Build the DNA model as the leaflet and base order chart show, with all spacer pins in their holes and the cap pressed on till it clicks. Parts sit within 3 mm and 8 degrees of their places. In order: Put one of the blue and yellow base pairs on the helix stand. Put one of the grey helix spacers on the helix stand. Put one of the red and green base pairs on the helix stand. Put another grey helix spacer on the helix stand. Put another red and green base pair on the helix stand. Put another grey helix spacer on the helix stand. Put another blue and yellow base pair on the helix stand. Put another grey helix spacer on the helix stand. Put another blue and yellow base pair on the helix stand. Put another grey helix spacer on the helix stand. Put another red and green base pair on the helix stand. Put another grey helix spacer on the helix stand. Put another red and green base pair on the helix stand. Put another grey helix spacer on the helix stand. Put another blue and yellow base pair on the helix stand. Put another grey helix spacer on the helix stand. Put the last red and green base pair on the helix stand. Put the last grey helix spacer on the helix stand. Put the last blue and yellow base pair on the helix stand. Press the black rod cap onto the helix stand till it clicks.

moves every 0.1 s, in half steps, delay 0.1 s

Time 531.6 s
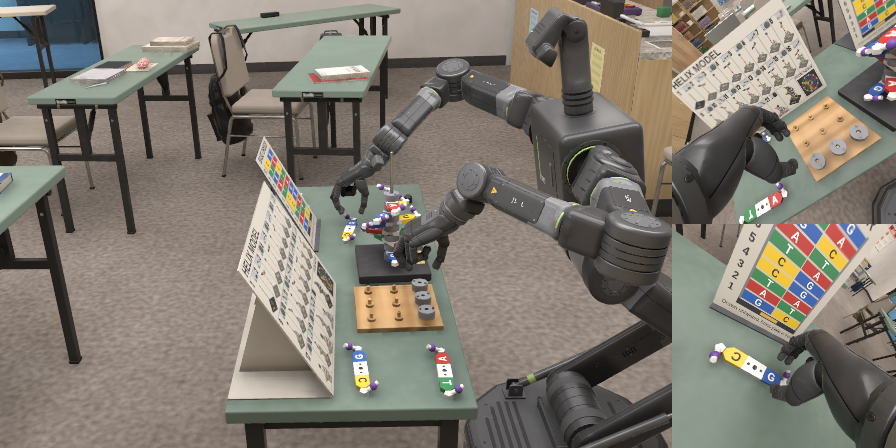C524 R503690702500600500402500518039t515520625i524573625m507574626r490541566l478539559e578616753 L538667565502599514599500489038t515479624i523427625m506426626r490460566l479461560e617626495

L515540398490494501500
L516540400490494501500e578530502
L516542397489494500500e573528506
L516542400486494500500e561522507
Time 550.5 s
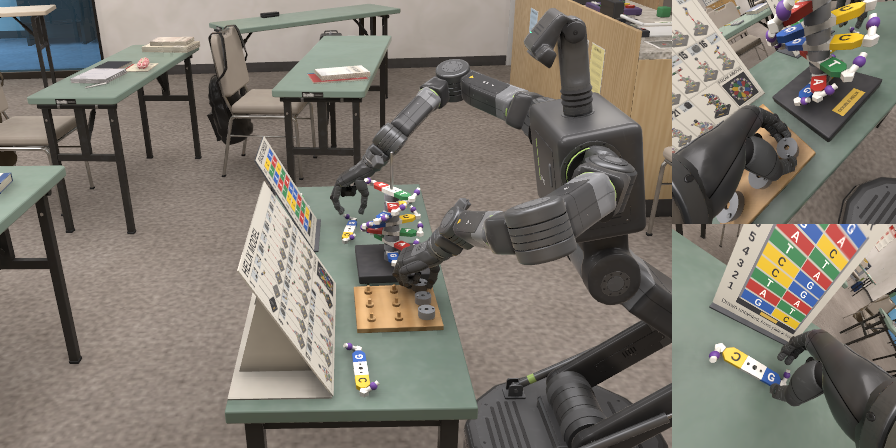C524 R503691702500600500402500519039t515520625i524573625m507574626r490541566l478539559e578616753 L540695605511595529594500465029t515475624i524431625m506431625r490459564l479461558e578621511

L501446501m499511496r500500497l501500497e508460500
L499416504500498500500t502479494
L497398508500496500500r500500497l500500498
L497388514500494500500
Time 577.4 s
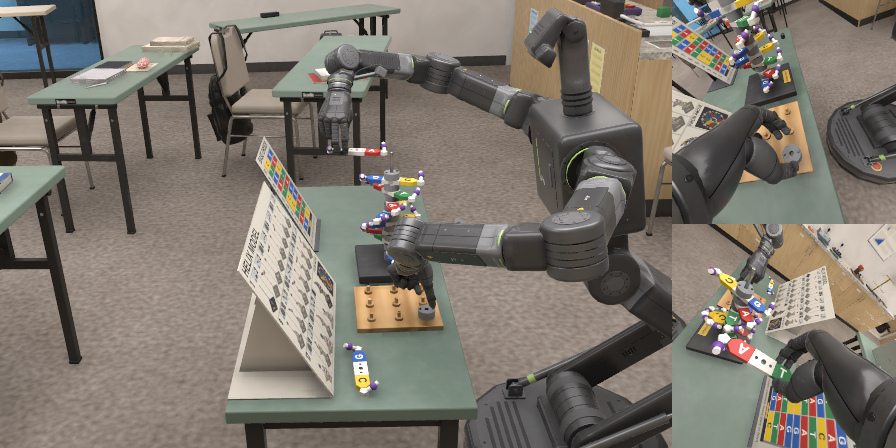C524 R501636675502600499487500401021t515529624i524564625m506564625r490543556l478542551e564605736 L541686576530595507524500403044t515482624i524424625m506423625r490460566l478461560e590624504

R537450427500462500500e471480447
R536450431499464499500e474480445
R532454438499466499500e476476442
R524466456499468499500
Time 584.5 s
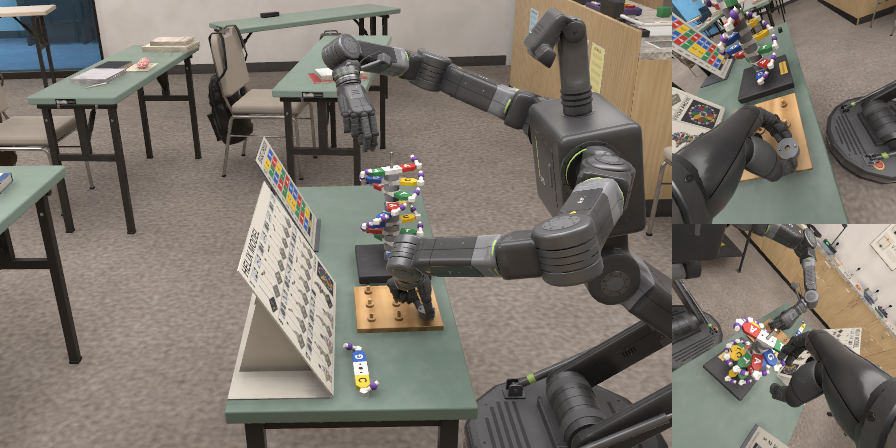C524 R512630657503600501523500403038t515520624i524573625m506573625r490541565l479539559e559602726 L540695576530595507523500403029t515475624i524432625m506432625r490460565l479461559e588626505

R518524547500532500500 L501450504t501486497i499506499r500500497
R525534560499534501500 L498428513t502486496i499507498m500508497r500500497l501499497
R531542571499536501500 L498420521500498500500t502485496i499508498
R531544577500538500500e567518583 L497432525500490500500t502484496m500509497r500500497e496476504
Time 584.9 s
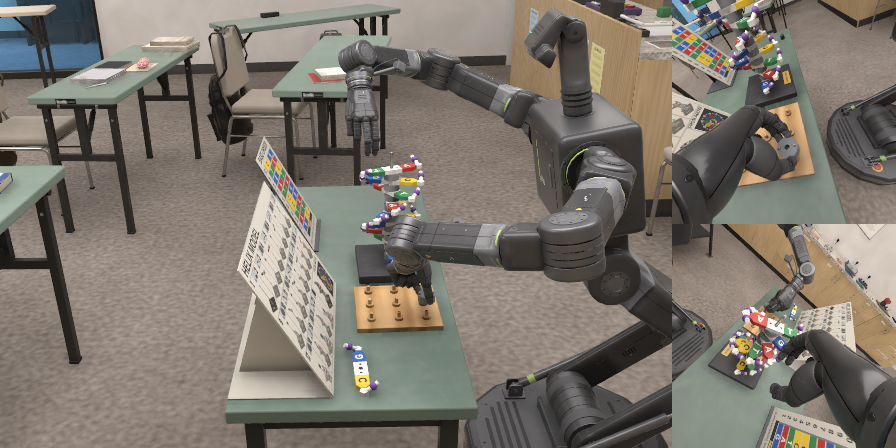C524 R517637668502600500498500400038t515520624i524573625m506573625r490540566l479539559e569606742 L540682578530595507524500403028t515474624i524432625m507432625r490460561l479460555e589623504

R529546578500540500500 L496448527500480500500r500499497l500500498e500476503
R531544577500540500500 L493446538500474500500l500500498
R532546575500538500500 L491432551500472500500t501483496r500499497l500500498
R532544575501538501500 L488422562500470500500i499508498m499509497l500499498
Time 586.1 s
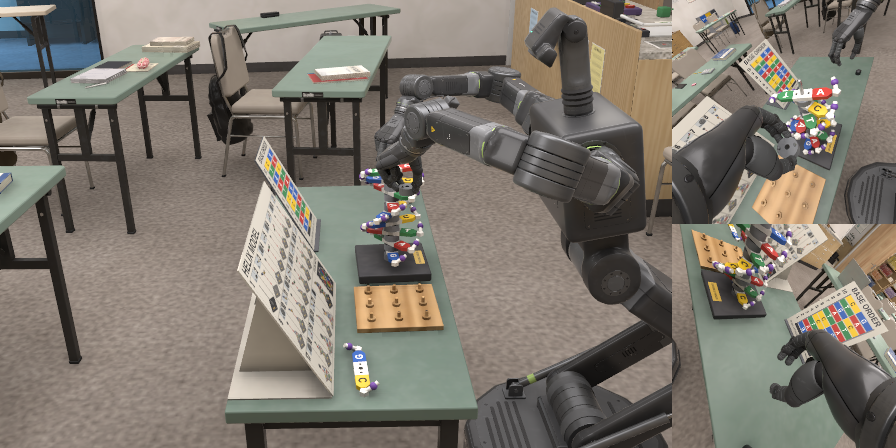C524 R535667716501600499423500436038t515520624i524573625m506573625r490540566l479539559e620626770 L532635615519595524579499439027t515474624i524432625m506432625r490458556l478458551e581592519

R529544572503538500500 L490424558500466500500
R526538567501536499500 L493434552500468500500
R525534557500534500500 L493448547501470501500
R519526543501534501500 L490460555501482501500e492450564
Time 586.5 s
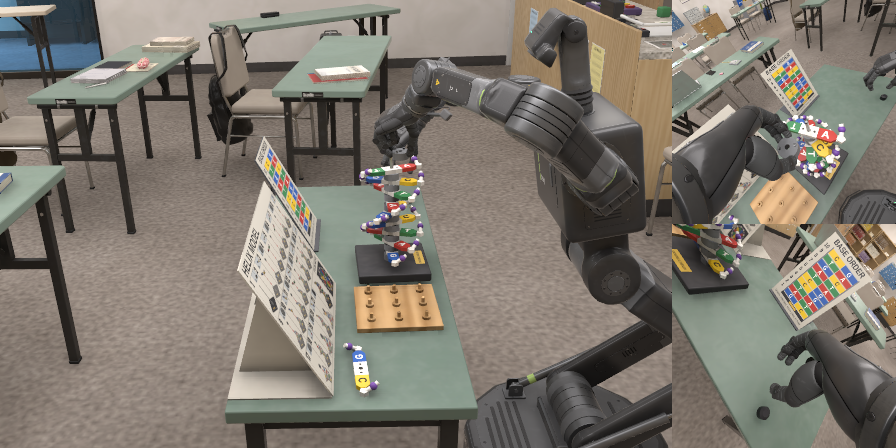C524 R541676731501600499409500458038t515520624i524573625m506573625r490540566l479539559e634631770 L530621627513595527591500459027t515474624i524432625m506433625r490457556l478458551e580578531

R514518528503532500500 L487470566e481462569
R510514524503528500500 L487490564
R510518524500522500500 L488510548
R514528534500514500500e527512496 L493520527
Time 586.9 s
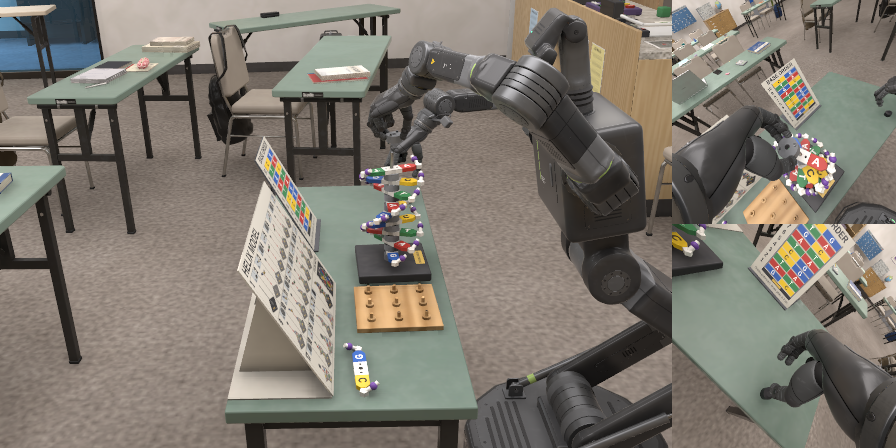C524 R543679736500600500403500476038t515520624i524573625m506573625r490540566l479539559e639633769 L527619638512595528592500461027t515474624i524432625m506433625r490457556l478458551e577573541

R517540540e530514493 L499524510e491504508
R515540533 L503516500e499498504
R508528517
R506516506
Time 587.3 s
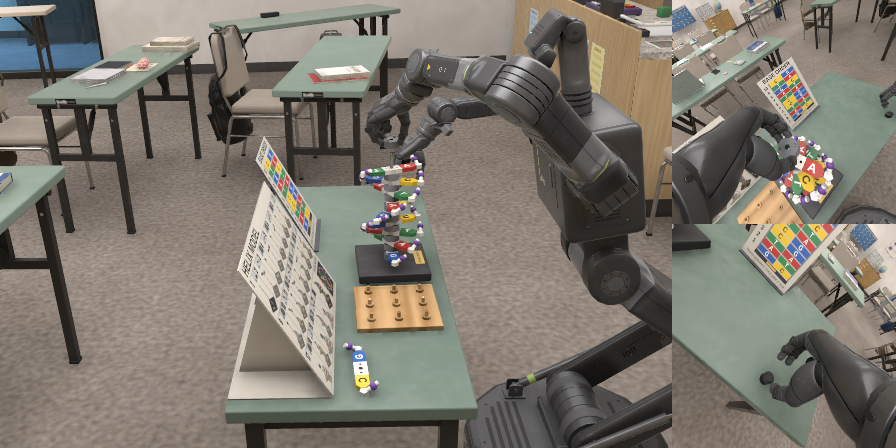C524 R546688744500600500402500480038t515520624i524573625m506573625r490540566l479539559e645635768 L527622641512595528592500461027t515474624i524432625m506433625r490457556l478458551e575573544

hold
R500498497
L500498497
hold
R501498499
hold
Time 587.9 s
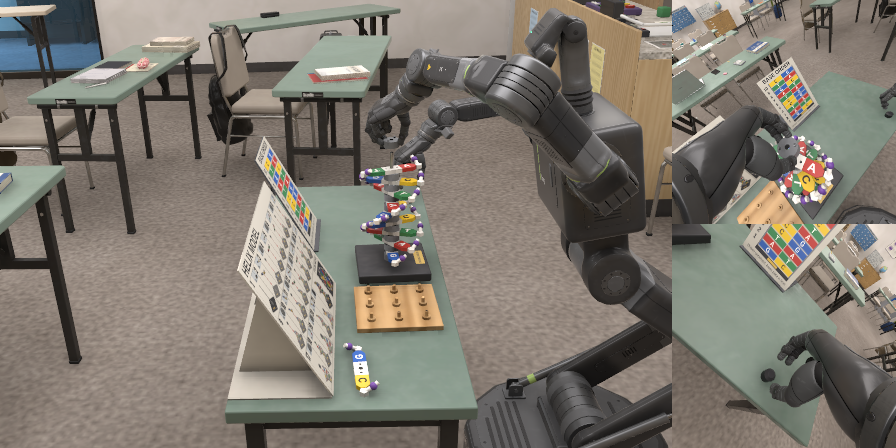C524 R546689744501600500402500480038t515520624i524573625m506573625r490540566l479539559e645634768 L527623641512595528592500461027t515474624i524432625m506433625r490457556l478458551e575573544

R501498496 L503498494
R500496494
L501498496
hold
R501498499
hold
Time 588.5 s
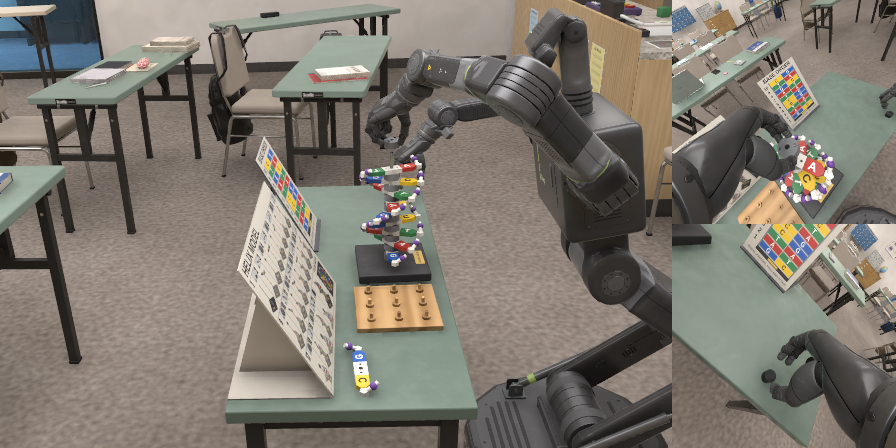C524 R546689743501600500402500480038t515520624i524573625m506573625r490540566l479539559e645634768 L527623641512595528592500461027t515474624i524432625m506433625r490457556l478458551e575573544

L501500496500498500500
L501502496500496500500
L501504496500494500500
L501508496
L503508497
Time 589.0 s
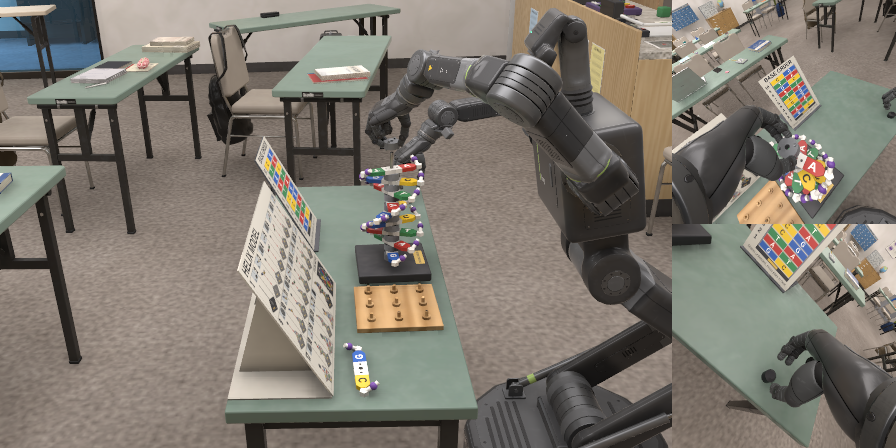C524 R546689743501600500402501480038t515520624i524573625m506573625r490540566l479539559e645634768 L527624640511595528593500464027t515474624i524432625m506433625r490457556l478458551e575573544

L501508499
L501508499
L501510499
L500508497
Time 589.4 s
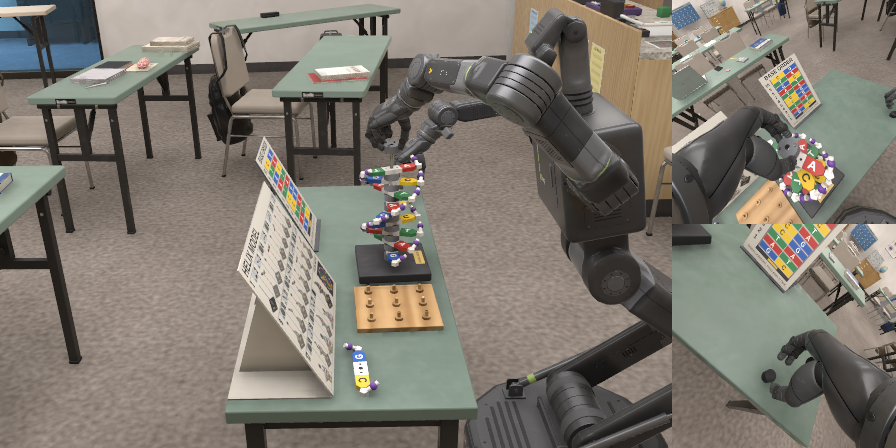C524 R546689743501600500402501480038t515520624i524573625m506573625r490540566l479539559e645634768 L527626640511595528593500464027t515474624i524432625m506433625r490457556l478458551e575573544

L500508497
L503506497
hold
hold
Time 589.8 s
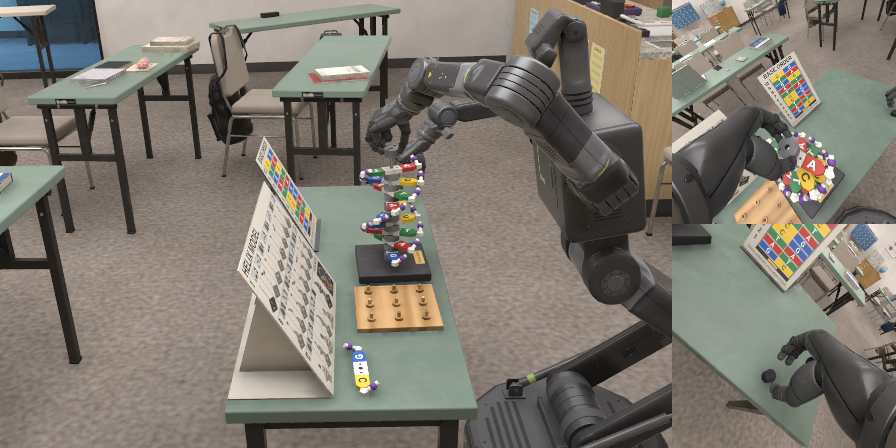C524 R546689743501600500402501480038t515520624i524573625m506573625r490540566l479539559e645634768 L527628640511595528593500464027t515474624i524432625m506433625r490457556l478458551e575573544

hold
L500512497
L500526497
L501530499
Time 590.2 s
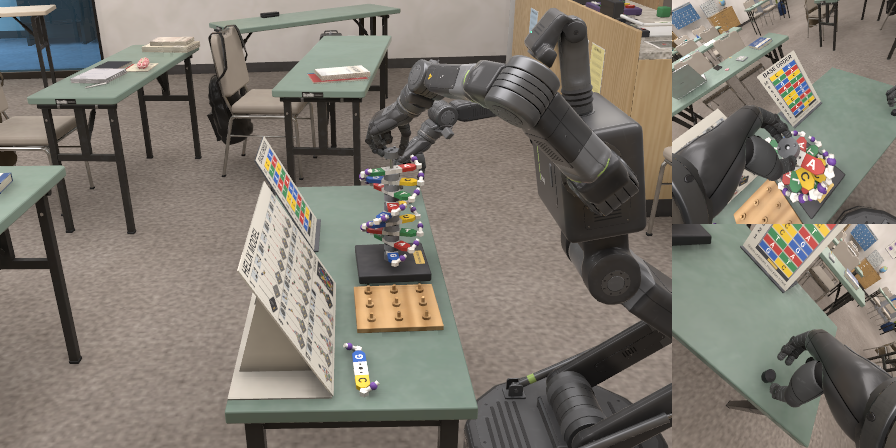C524 R546689743501600500402500480038t515520624i524573625m506573625r490540566l479539559e645634768 L527630640511595528593500464027t515474624i524432625m506433625r490457556l478458551e574574544

L501524499
L501516499e499498504
L501510499e499496504
L500506497e500498503
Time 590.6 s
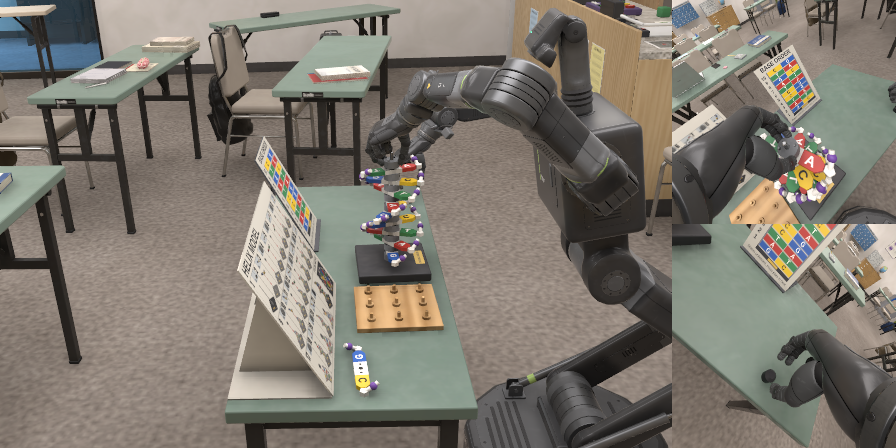C524 R546689743501600500402500480038t515520624i524573625m506573625r490540566l479539559e645634768 L527634640511595528593500464027t515474624i524432625m506433625r490457556l478458551e573574545

L501506496
hold
hold
L501500499
hold
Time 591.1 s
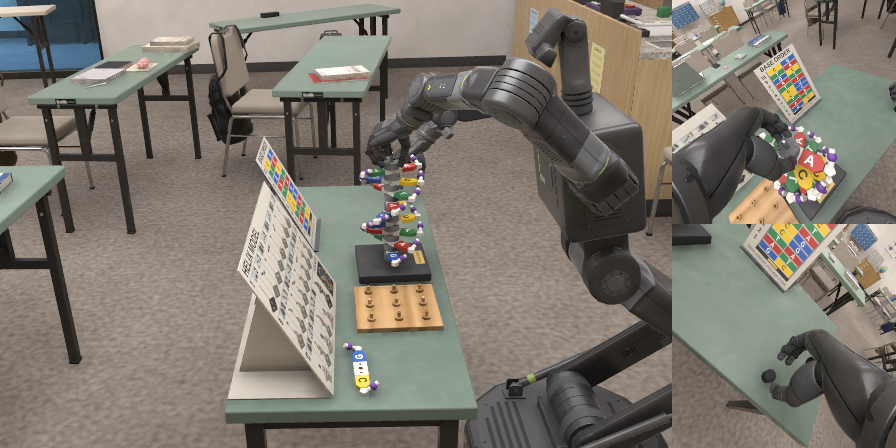C524 R546689743500600500402500480038t515520624i524573625m506573625r490540566l479539559e645634768 L527635640511595528593500464027t515474624i524432625m506433625r490457556l478458551e573574545

hold
Lt501490498i499506499m500505498
Lt500499500i500501500m500501500
Lt500501500i500499500m500499500
Lt500501500i500498500m500498500
Lt500501500i500498500m500497500
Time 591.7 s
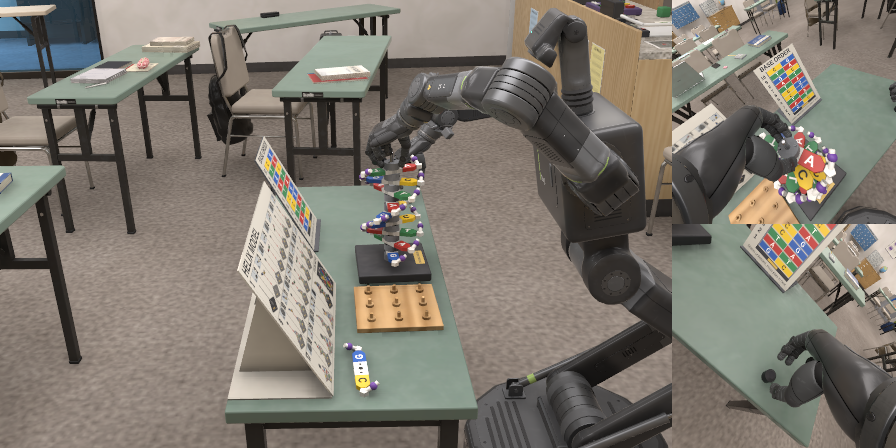C524 R546689743501600500402500480038t515520624i524573625m506573625r490540566l479539559e645634768 L527635640511595528593500464031t515476624i525430625m506431625r490457556l478458551e573574545

Lt500502500i500497500m500497500
Lt500507500i500494500m500492501r500502503l500501503
Lt500506500i499495500m500491501r500503504
Lm500491501r500502506l501502506
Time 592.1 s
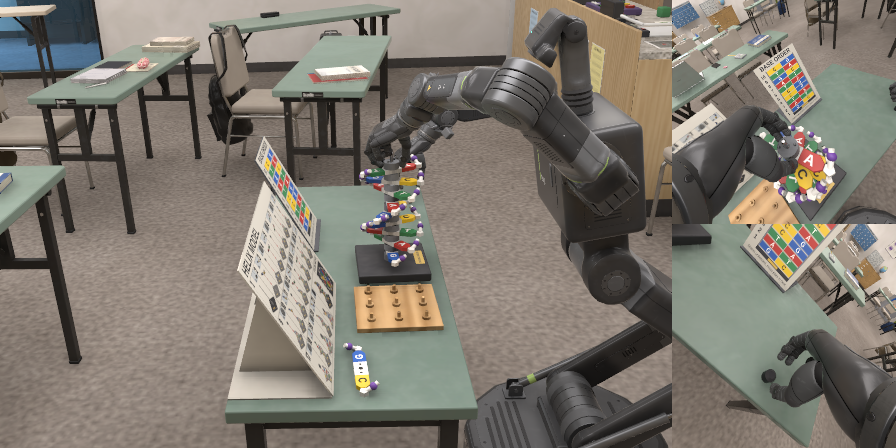C524 R546689743500600500402500480038t515520624i524573625m506573625r490540566l479539559e645634768 L527635640511595528593500464041t515481625i524425626m506426625r490459558l478459553e573574545

Lm500493500
Lm500495500l500500503
Lm500497500r500500502l500500502
L499488490t500497500i500502500m500503500r500500504l500500503
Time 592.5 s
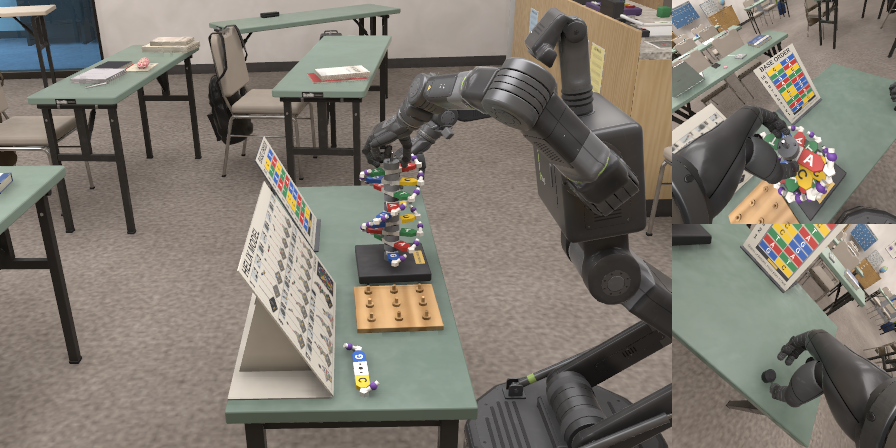C524 R546689743501600500402501480038t515520624i524573625m506573625r490540566l479539559e645634768 L527636640511595528593500464046t515483624i524424626m506420625r490459563l478460557e573574545

L492470474m500504500
L483456452i500502500m500505500
L475454429t499500500m500501500
L471472411t500495499i500503500m500502500r500500499l501500499e520528441
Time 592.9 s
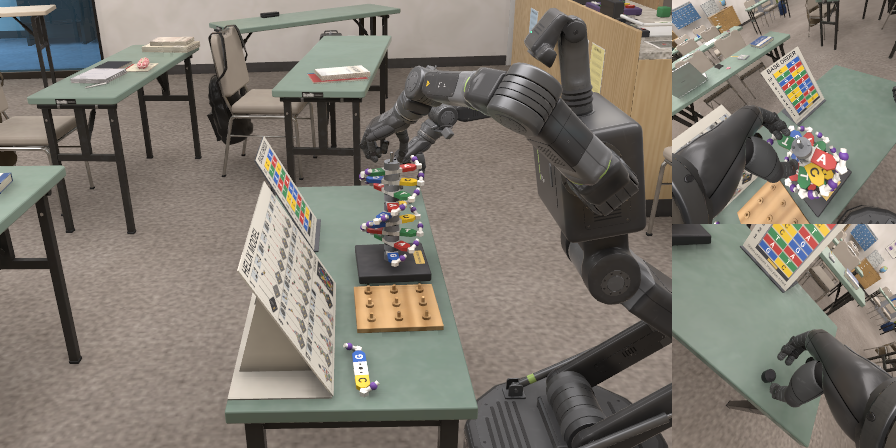C524 R546689743500600500402500480038t515520624i524573625m506573625r490540566l479539559e645634768 L523628632511595528593500464040t515480624i524426626m506424625r490460566l478461560e576577537

L470494398t500499500i500501500r500501500l501500500e526534432
L477516402497498500500t500496500i500502500m500502500
L485528416493492501500t500502500i500499500m500502500
L491540422491488503500t500502500
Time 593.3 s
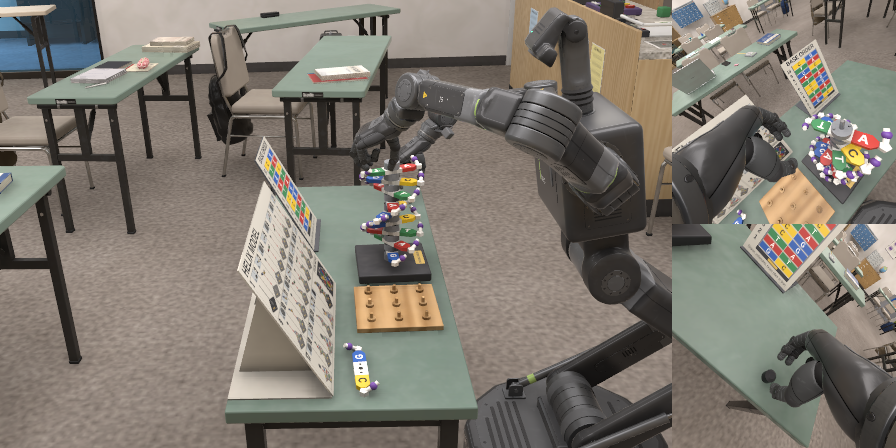C524 R546689743500600500402500480038t515520624i524573625m506573625r490540566l479539559e645634768 L518629614511596528594500465036t515477624i524428626m506426625r490460566l479461560e579583527

L491548416491486503500r500499500e529522461
L489556407491486503500e526538455
L489558404491488503500e523556449
L488562402490488501500e524554454
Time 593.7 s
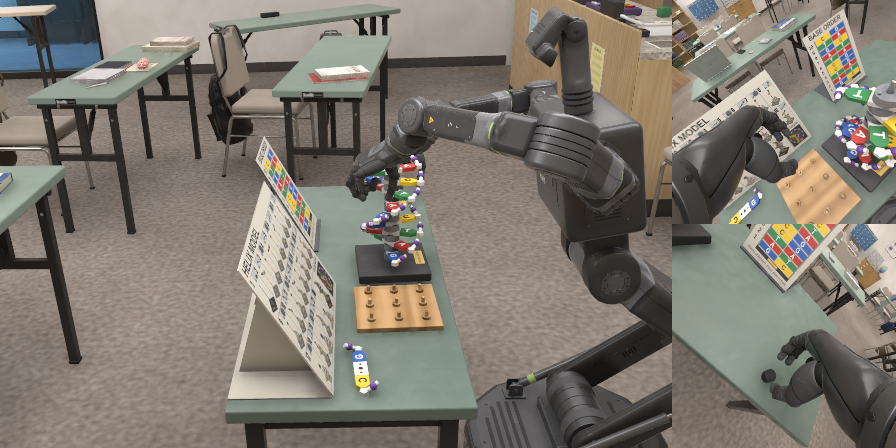C524 R546689743500600500402500480038t515520624i524573625m506573625r490540566l479539559e645634768 L515642593506597522597500475038t515480624i524427626m506427625r490460566l479461560e586592515

L488560402490488501500
L488560402490488501500e530556459
L488560402490486501500
L487560404490486501500
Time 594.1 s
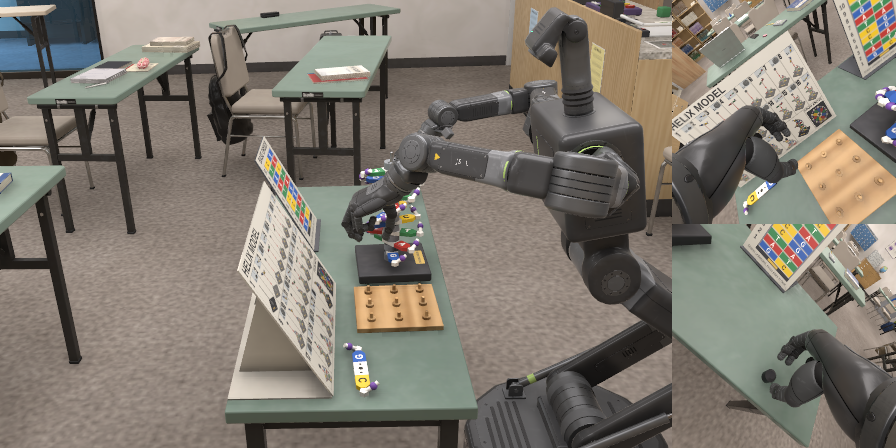C524 R546689743501600500402501480038t515520624i524573625m506573625r490540566l479539559e645634768 L512655573503599516599499484038t515480624i524427626m506427625r490460566l479461560e592604506

L488558405490488501500e528552472
L489560404490488501500
L488560402490486501500
L488558405490488501500
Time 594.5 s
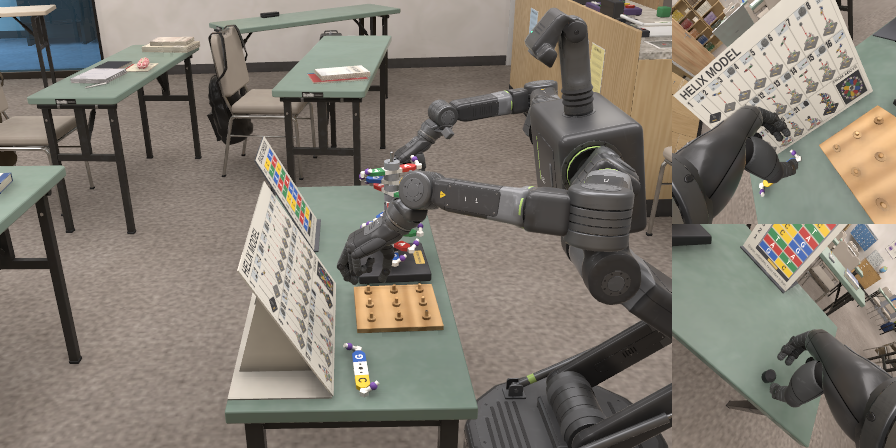C524 R546689743500600500402500480038t515520624i524573625m506573625r490540566l479539559e645634768 L510666555502599510600499492038t515480624i524427626m506427625r490460566l479461560e596612502

L489556409490488501500
L489552418490486501500
L491542433489486500500
L492540443492488500500
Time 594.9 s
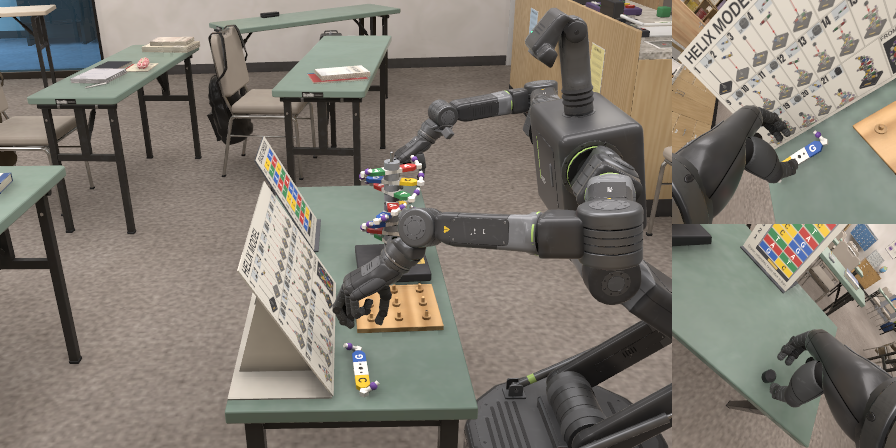C524 R546689743500600500402500480038t515520624i524573625m506573625r490540566l479539559e645634768 L507679535501600502600499503038t515480624i524427626m506427625r490460566l479461560e601618500

L492548443
L495550452
L497540469499500501500e501520499
L500526486e501518499
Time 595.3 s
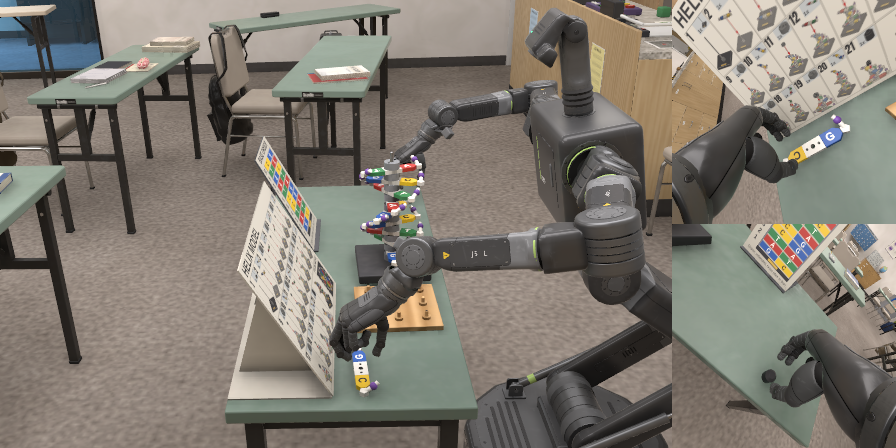C524 R546689743501600500402501480038t515520624i524573625m506573625r490540566l479539559e645634768 L505688526501600501600499506038t515480624i524427626m506427625r490460566l479461560e601621499

hold
hold
hold
L500498500
L500500500
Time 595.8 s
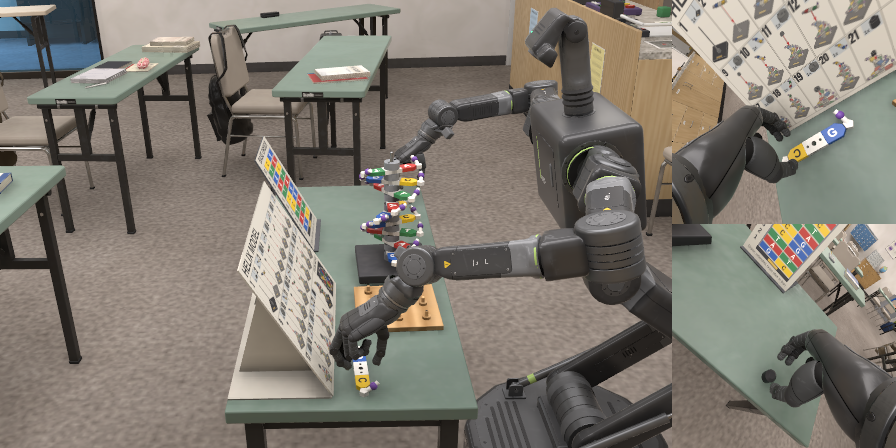C524 R546689743500600500402500480038t515520624i524573625m506573625r490540566l479539559e645634768 L505690525500600500600500506038t515480624i524427626m506427625r490460566l479461560e601623499

L499508501
L500516503
L499526501
L500532500
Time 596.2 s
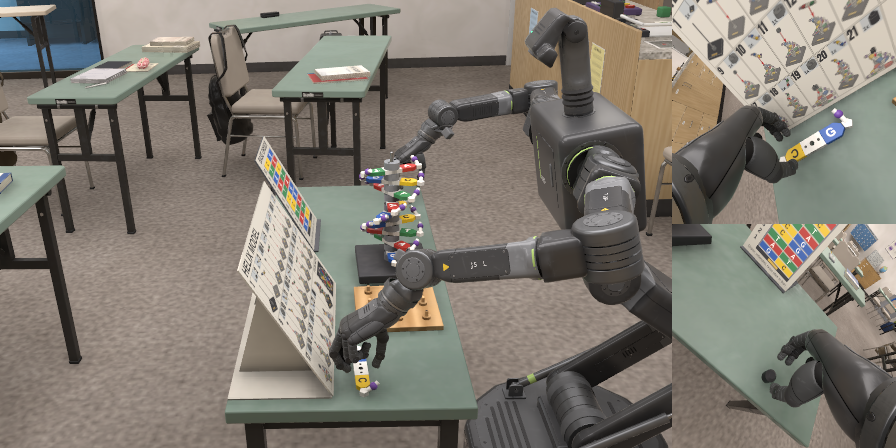C524 R546689743501600500402500480038t515520624i524573625m506573625r490540566l479539559e645634768 L505694525500600500600500506038t515480624i524427626m506427625r490460566l479461560e600623499

L500532500
L500524500t500497500i500503500m500502500
L501518501t500495500i500505500m500504500
L501512501i500506500m500504500
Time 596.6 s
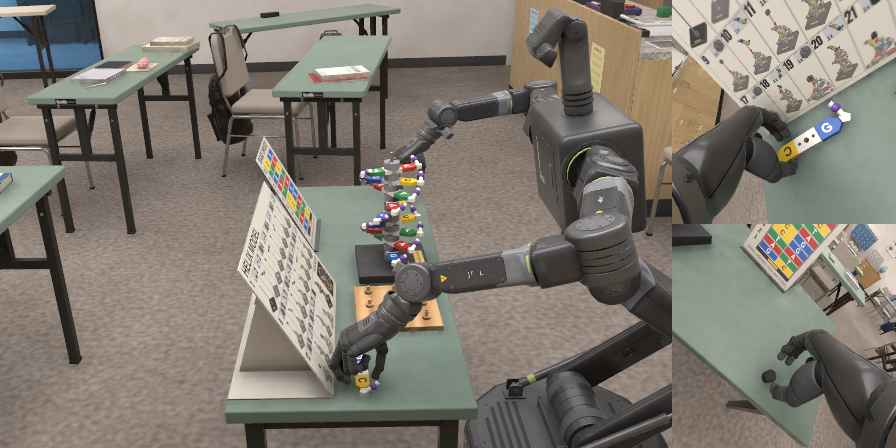C524 R546689743501600500402501480038t515520624i524573625m506573625r490540566l479539559e645634768 L505699525500600500600500506034t515477624i524429626m506429625r490460566l479461560e599625500

L500506500t500496500i500506500m500504500
Lt500496500i500506500m500504500
Li500506500m500504500
Lt500496500i500506500m500504500
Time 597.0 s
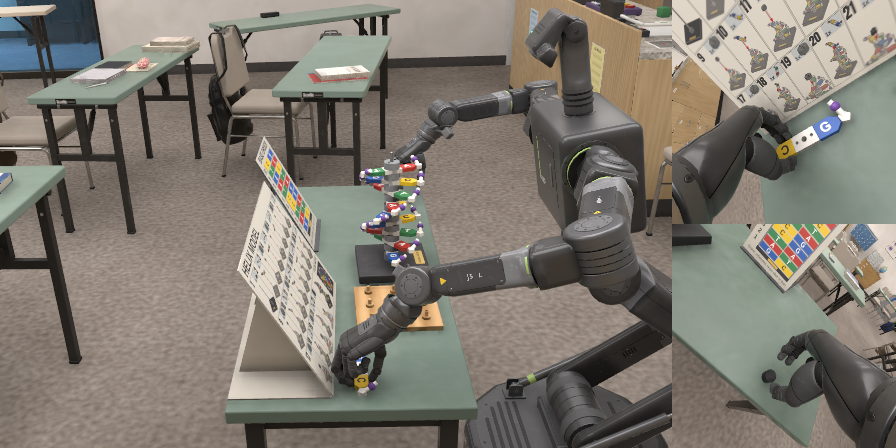C524 R546689743500600500402500480038t515520624i524573625m506573625r490540566l479539559e645634768 L505700525500600500600500506025t515474624i524435626m506433625r490460566l479461560e598625500

Lt500501500i500501499m500504500
Lt500499500i500503499m500499500
Lt501490498i499506498m500503499r500500499l500500499
L503496500t502482495i499510497m500506497r500500497l500500497
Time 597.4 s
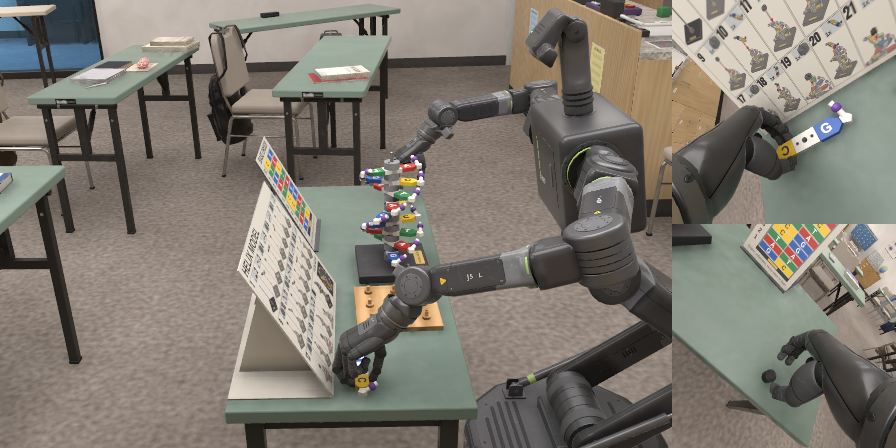C524 R546689743500600500402500480038t515520624i524573625m506573625r490540566l479539559e645634768 L505700525500600500600500506024t515474625i524437626m506435625r490460566l479461560e598625500

L501474499t502476492i498512496m499510496
L500446503t502478493i498512496r500500497
L501424518500502500500i498513496r500500497l501500498
L507418535500504500500i498513496l501499498
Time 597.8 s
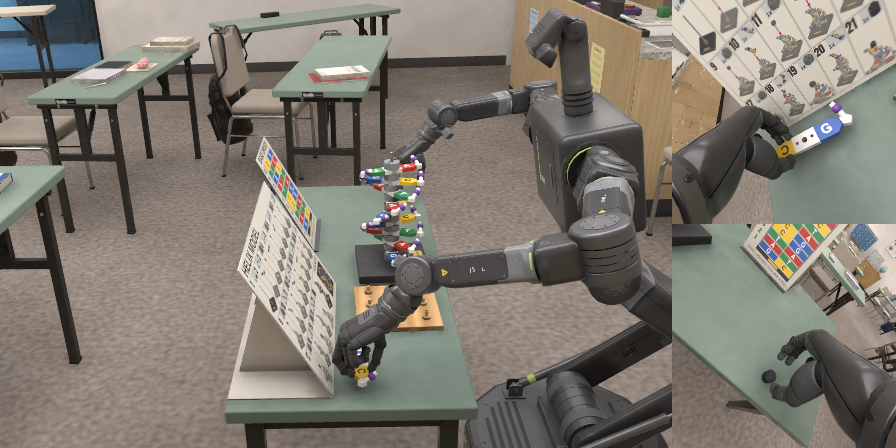C524 R546689743501600500402501480038t515520624i524573625m506573625r490540566l479539559e645634768 L505691527500600500600500506021t515472624i524437626m506436625r490460563l479461557e600624499

L509420558500510500500r500500497l501499498
L512430575500518500500r500500497l500500498e490476504
L512436586501520499500
L512434592501520499500r500499497l500500498
